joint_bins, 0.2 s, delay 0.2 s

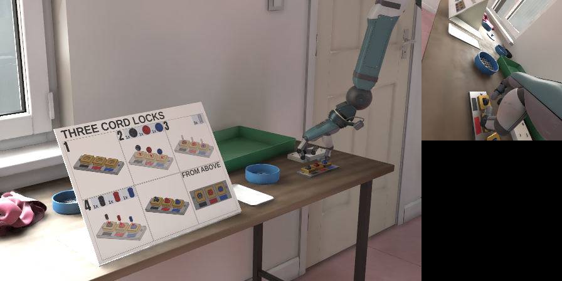R joints -5 42 125 -28 -3, 550 59 36, 6 -2 -100, 99 13 6, 9, tips 18 30 106, 17 66 109, 6 43 74. Torso joints 605. Base. Camera 551 1752 563, 18 -95 -27, -98 -18 0

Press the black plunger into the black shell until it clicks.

130 127 131 126 128 22 128 128 128 128 128 128 128 128 128 128 128 128 128
